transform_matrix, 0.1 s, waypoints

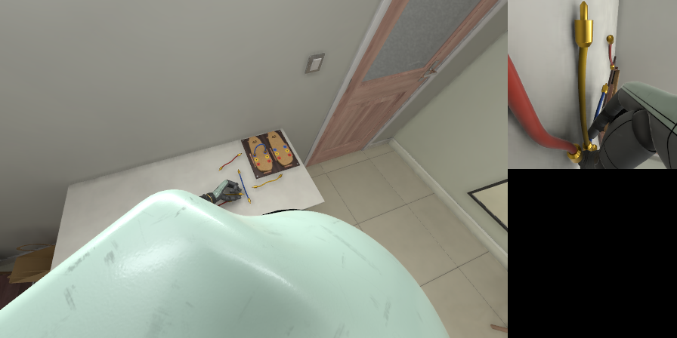R 281 347 834, 56 -61 -56, 74 67 2, 10, tips 19 36 149, 20 78 151, 8 52 90, -14 48 80. Base. Head 43 60. Camera 79 45 1721, 37 34 -87, 68 -74 0
matrix: -0.366 0.741 0.563 0.281 0.425 0.671 -0.608 0.347 -0.828 0.016 -0.561 0.834; gripper: 0.010; thumb: 0.019 0.036 0.149; index: 0.020 0.078 0.151; middle: 0.008 0.052 0.090; ring: -0.014 0.048 0.080
base: 0.000 0.000 0.000
head: 0.743 1.049

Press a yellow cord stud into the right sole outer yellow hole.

matrix: -0.363 0.741 0.564 0.282 0.418 0.671 -0.612 0.346 -0.833 0.013 -0.554 0.833; gripper: 0.000; thumb: 0.019 0.043 0.149; index: 0.022 0.068 0.151
head: 0.735 1.048
